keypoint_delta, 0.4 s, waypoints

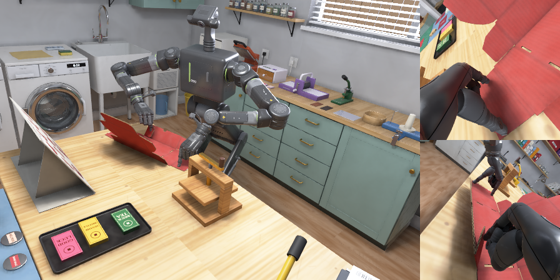R -238 691 1413, 19 94 -27, 57 -33 -76, 0, tips 21 44 80, 17 49 125, 6 44 75, -10 40 66, -22 39 60. L -33 727 1196, -1 100 -1, 71 2 70, 62, tips 14 7 124, 14 -94 127, 6 -45 63, -10 -43 56, -22 -42 52. Base. Camera 1522, 4 46 89, 100 -10 0

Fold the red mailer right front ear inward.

R501493500500500499499500499t500500500i500501500m499500501r500500500l499500501 L502515502491499491512501511t501488503i501506501m500500500r500500500l500500500 B501500500
